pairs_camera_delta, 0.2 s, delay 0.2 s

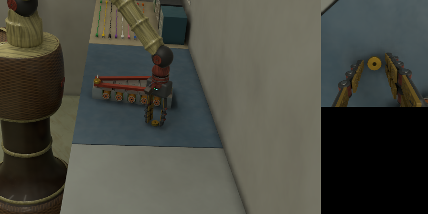R -20 48 1671, -10 85 52, -87 -33 37, 45. Base. Camera 935, 10 -85 -51

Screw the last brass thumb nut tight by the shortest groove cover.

position x=-1 y=+7 z=+5 rotation rx=-0.1 ry=+0.2 rz=-0.3 grip=-26 | base forward=+0 left=+0 turn_left=+0.0
